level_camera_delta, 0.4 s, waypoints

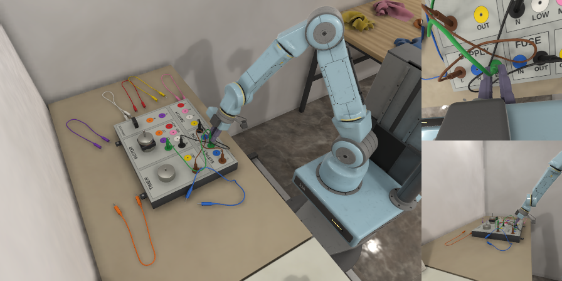R -5 828 758, -46 85 -25, -49 0 87, 11. Base. Camera 918, -1 74 67, 100 2 0

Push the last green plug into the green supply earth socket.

R502508500500500500489
